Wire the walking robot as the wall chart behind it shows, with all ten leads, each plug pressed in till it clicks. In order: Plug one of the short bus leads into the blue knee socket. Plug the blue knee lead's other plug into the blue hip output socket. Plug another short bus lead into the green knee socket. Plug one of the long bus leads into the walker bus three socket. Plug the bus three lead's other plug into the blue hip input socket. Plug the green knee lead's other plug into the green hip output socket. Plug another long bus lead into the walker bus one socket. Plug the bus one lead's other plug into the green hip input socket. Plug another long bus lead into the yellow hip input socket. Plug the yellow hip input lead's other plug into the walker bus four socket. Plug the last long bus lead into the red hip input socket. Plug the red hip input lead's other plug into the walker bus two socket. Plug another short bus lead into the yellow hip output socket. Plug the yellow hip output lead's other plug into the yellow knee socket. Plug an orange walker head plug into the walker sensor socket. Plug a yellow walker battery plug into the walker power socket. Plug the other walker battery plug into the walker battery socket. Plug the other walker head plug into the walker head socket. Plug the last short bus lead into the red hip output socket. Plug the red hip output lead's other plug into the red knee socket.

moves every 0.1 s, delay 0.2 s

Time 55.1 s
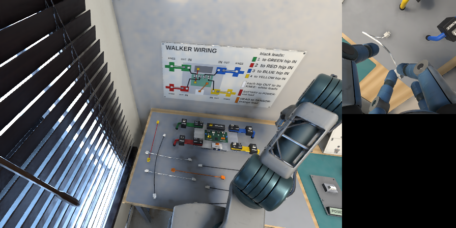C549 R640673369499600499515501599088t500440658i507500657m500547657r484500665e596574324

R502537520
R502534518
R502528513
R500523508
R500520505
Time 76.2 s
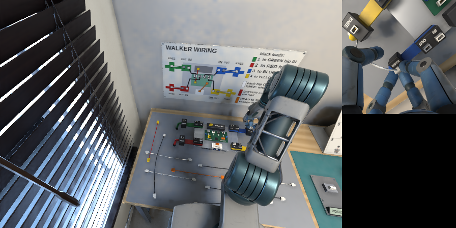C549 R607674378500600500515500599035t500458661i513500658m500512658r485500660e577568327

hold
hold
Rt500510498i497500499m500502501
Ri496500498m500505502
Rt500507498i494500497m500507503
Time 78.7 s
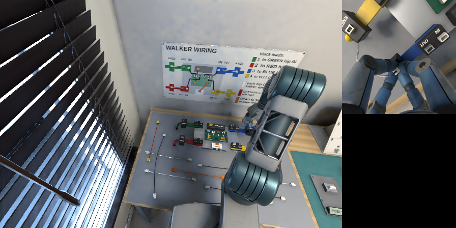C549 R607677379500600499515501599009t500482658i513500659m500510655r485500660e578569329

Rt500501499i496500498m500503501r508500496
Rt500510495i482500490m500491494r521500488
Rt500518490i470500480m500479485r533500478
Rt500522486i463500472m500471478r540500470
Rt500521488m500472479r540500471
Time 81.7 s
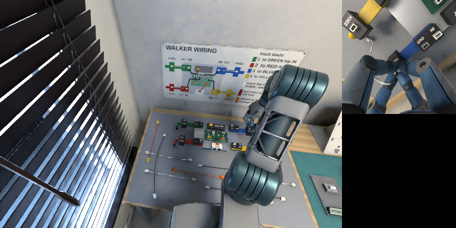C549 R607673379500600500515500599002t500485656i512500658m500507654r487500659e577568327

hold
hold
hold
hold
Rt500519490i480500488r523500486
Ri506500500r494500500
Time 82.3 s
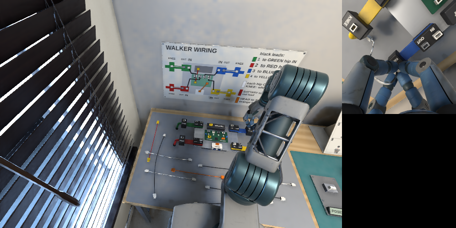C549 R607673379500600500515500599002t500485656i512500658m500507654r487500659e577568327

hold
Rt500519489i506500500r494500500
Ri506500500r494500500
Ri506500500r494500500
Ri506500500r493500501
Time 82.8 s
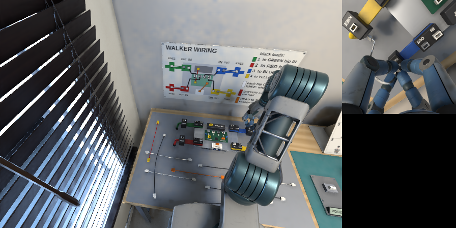C549 R607673379500600500515500599002t500485656i519500658m500507654r480500659e577568327

hold
hold
hold
R503503504i505500500r498500500
R505506507
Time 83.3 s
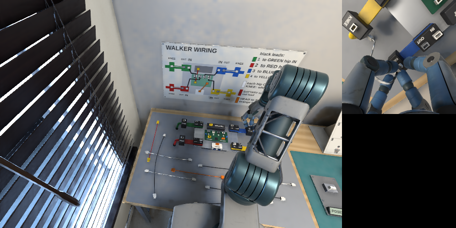C549 R607673379500600500515500599002t500485656i525500658m500507654r474500660e577568327

R504505506
hold
hold
hold
hold
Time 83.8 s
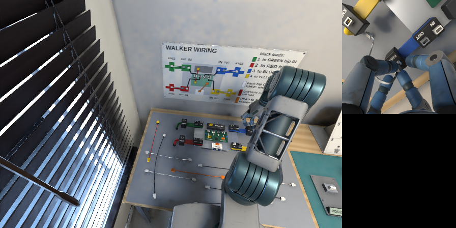C549 R609674381500600500515500599002t500485656i529500658m500507654r472500660e578570329

R500501500
R500502500
R500504500
R500505500
R500506500501500500500
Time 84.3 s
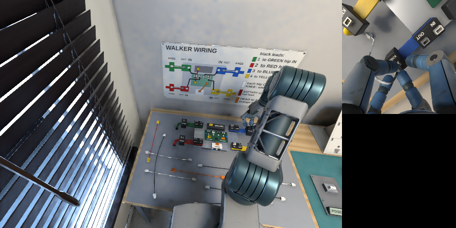C549 R609675381500600499515501599002t500485656i529500658m500507654r472500660e578570330

R500507501
R500507501
R500508501
hold
R500505501
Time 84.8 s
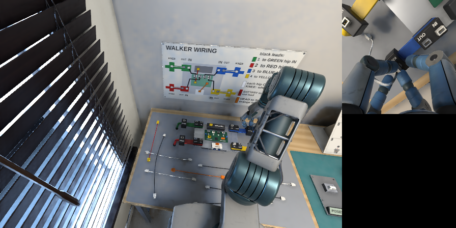C549 R609677381500600500515500599002t500485656i529500658m500507654r472500660e579571330

R500505500
hold
hold
R500503500
R500501500
hold
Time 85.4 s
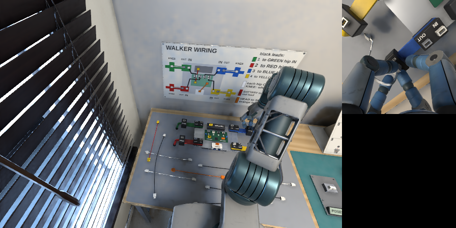C549 R609677381500600500515500599002t500485656i529500658m500507654r472500660e579570330

hold
Rt500501497m500493494
Rt500490499m500506500
Rt500492498
Rt500490499m500506500
Rt500497501m500506500
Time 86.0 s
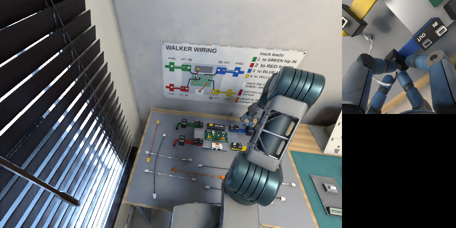C549 R608677381500600500515500599013t500479655i529500658m500510654r472500660e579571330

Rt500500503m500509503r499500499
Ri501500500r498500499
Rm500504503r497500499
Rr498500499
Rr499500499
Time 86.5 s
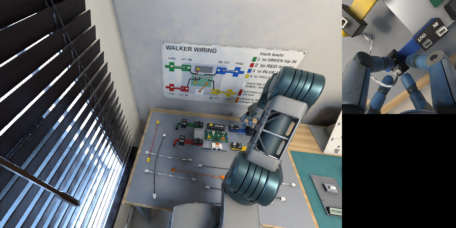C549 R608677381500600500515500599025t500476657i530500658m500520657r470500659e579571330

Ri500500499
Rr500500499
R500498500t500499500
R500489500500499500500
R500481500500497500500
R500484500500489500500
R501491500500479500500
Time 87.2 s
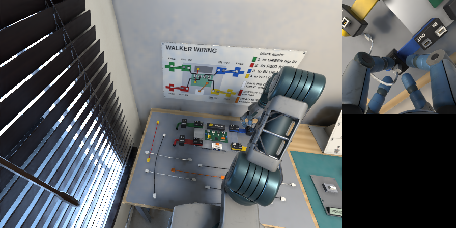C549 R608673381500600500513500599025t500476657i530500657m500520657r470500657e578569328

R501497500499473500500
R500498500500470500500
R499499500500468500500
R500499500500468500500
R501499500500469500500
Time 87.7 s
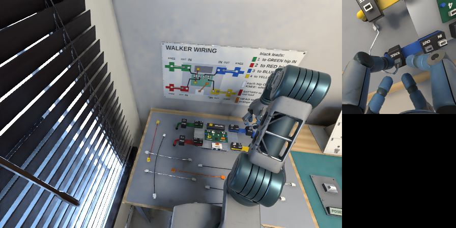C549 R609671381500600500471500596025t500475657i530500657m500520657r470500657e579568327

R500499500500469500500
R500500500500468500500
R500500500500468500500
R500499500500469500500
R500499500500470500500
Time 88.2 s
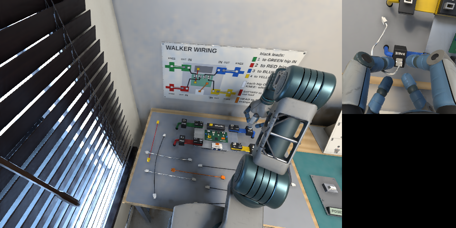C549 R609670381500600500422500563025t500475657i530500657m500520657r470500657e581568326

R500499500500473500500
R500499500500478500500
R500499500500487500500
hold
hold
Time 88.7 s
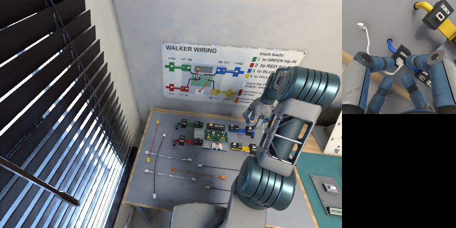C549 R608670381500600500402500519025t500475657i530500657m500520657r470500657e582567325

hold
hold
hold
hold
hold
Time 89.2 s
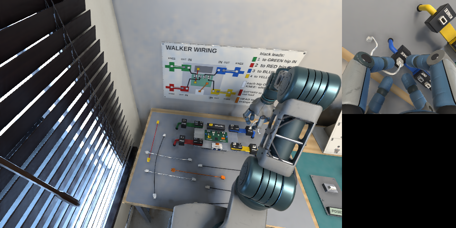C549 R609670381500600500402500518025t500475657i530500657m500520657r470500657e582567325

hold
hold
hold
hold
hold
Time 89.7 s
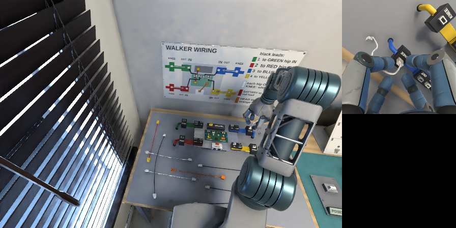C549 R609670381500600500402500518025t500475657i530500657m500520657r470500657e582567325

hold
hold
hold
hold
R500489500500502500500
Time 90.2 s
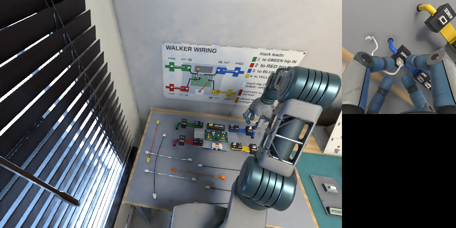C549 R609670381500600500402500518025t500475657i530500657m500520657r470500657e582567325

R502477500500504500500
R511470497500506500500
R522471495500507500500
R532479492500508500500
R537488490500507500500
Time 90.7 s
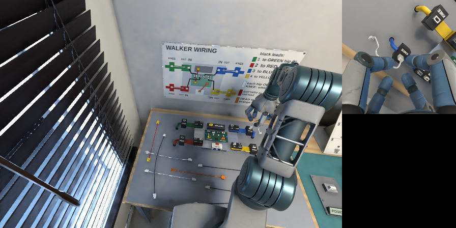C549 R613659380500600500403500526025t500475657i530500657m500520657r470500657e582565321

R535495491500505500500
R528497493500504500500
R515498496
R505499499
hold
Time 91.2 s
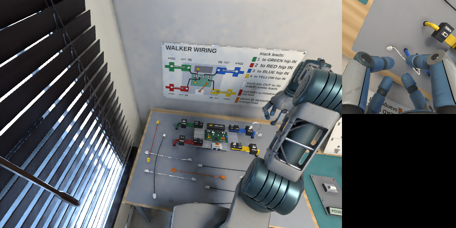C549 R628655376500600500406500535025t500475657i530500657m500520657r470500657e590566319

hold
hold
hold
hold
Rt500487500i494500501m500496500r506500501
